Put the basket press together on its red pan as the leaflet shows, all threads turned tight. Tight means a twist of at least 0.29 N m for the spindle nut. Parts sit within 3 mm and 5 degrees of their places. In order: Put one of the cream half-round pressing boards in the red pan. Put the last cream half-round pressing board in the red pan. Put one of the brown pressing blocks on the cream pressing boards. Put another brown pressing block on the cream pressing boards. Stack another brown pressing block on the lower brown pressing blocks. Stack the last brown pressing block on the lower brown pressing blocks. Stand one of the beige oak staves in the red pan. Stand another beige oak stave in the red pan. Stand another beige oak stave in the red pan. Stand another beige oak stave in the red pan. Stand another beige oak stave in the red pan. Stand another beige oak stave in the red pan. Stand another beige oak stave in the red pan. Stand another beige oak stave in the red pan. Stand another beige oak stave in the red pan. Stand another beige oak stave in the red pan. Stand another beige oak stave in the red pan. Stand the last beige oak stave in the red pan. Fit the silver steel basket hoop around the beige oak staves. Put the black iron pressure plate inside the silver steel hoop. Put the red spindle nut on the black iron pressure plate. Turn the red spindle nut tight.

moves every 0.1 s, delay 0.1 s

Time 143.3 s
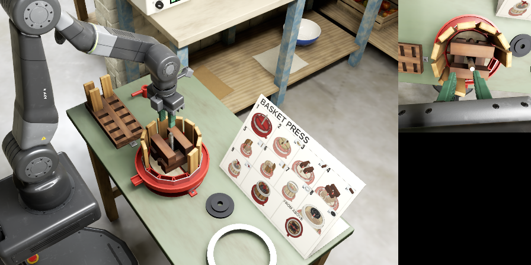C548 R467747485500600499572499430030e404627456

R455510540501503500500
R455510540501504500500
R455510539500504501500
R456510539500504501500
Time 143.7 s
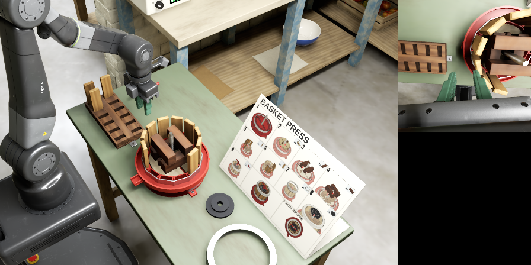C548 R448751502501600499568499426030e398627461

R456510539501504500500
R455510539501504500500
R455510539501504501500
R456511540501503501500
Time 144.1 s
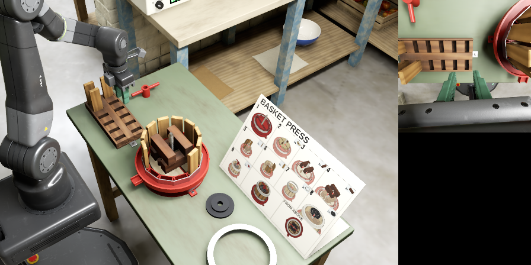C548 R428756519501600499563499422030e393628469

R456511540501503501500
R456511539500504501500
R460511536500504500500
R465512531501503500500
